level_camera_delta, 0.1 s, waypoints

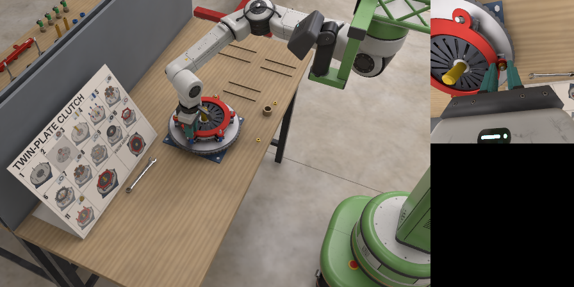R -83 1140 952, 0 100 0, -37 0 -93, 23. Base. Camera 1250, 0 79 62, 100 0 0

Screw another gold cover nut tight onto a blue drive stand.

R500500500500438500477 B500500500
